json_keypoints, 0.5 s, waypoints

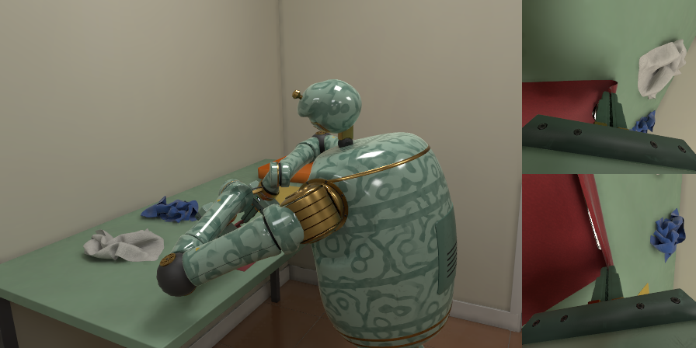R 522 -127 44, 64 -2 -76, 76 0 64, 2. L 521 110 40, 63 0 -77, 77 0 63, 2. Base. Camera -292 1060 548, 52 -82 -24, -85 -52 -5
{"right": {"points": [445.0, -124.8, 135.4, 514.0, -127.0, 36.6, 530.7, -126.9, 50.7]}, "left": {"points": [444.8, 109.7, 133.0, 529.3, 110.2, 47.1, 512.5, 110.3, 33.3]}, "base": [0.0, 0.0, 0.000]}

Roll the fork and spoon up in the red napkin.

{"right": {"points": [430.7, -124.4, 128.1, 503.9, -126.2, 32.5, 518.7, -126.2, 45.9]}, "left": {"points": [431.7, 109.6, 127.0, 518.1, 110.3, 43.0, 503.0, 110.3, 29.9]}}
